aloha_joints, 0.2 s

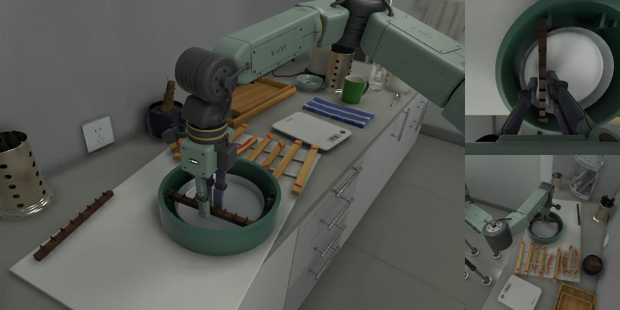R joints 40 104 -93 115 -78 82 72, 652 133 59, 0 0 -100, 2 -100 0, 18. Torso joints 585. Base. Camera 402 524 467, 39 -74 -54, -88 -48 2
[0.705, 1.823, -1.618, 2.002, -1.363, 1.423, 1.257, 0.15, 0.585, 0.000, 0.000, 0.000]

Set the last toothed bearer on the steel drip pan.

[0.708, 1.837, -1.596, 1.997, -1.341, 1.437, 1.247, 0.15, 0.585, 0.000, 0.000, 0.000]
